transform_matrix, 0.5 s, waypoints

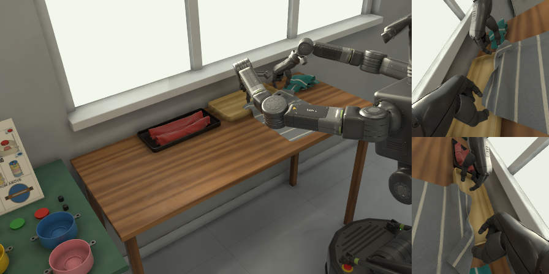R 712 23 72, 4 -3 -100, 63 78 0, 19, tips 15 23 124, 15 70 125, 7 44 74, -10 40 66, -21 39 60. L 713 219 73, 5 3 -100, -62 78 -1, 18, tips 15 -23 124, 15 -70 125, 7 -44 74, -10 -40 66, -21 -39 59. Base. Camera -542 1259 937, 71 -44 -55, -56 -82 -6
right matrix: -0.778 0.627 0.042 0.712 0.626 0.779 -0.031 0.023 -0.052 0.002 -0.999 0.072; gripper: 0.019; thumb: 0.015 0.023 0.124; index: 0.015 0.070 0.125; middle: 0.007 0.044 0.074; ring: -0.010 0.040 0.066; little: -0.021 0.039 0.060
left matrix: -0.781 -0.623 0.047 0.713 -0.622 0.782 0.026 0.219 -0.053 -0.009 -0.999 0.073; gripper: 0.018; thumb: 0.015 -0.023 0.124; index: 0.015 -0.070 0.125; middle: 0.007 -0.044 0.074; ring: -0.010 -0.040 0.066; little: -0.021 -0.039 0.059
base: 0.000 0.000 0.000

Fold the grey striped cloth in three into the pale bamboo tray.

right matrix: -0.680 0.733 0.033 0.705 0.732 0.681 -0.027 0.009 -0.043 0.006 -0.999 0.118; gripper: 0.026; thumb: 0.015 0.018 0.124; index: 0.015 0.075 0.125; middle: 0.006 0.044 0.074; little: -0.021 0.039 0.059
left matrix: -0.694 -0.719 0.038 0.706 -0.719 0.695 0.023 0.224 -0.043 -0.011 -0.999 0.117; gripper: 0.025; thumb: 0.015 -0.019 0.124; index: 0.015 -0.075 0.125
